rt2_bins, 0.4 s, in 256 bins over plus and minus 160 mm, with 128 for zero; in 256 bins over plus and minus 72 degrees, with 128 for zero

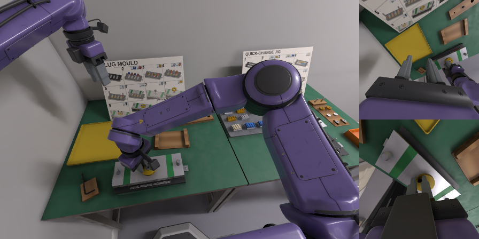R 373 86 87, 0 0 -100, 79 -61 0, 16. L 599 180 321, 0 0 -100, -65 -76 0, 38. Base. Camera 128 -13 596, 66 -11 -74, -17 -99 0

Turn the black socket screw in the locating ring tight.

0 128 128 128 128 128 128 255 128 128 128 128 128 128 153 128 128 128
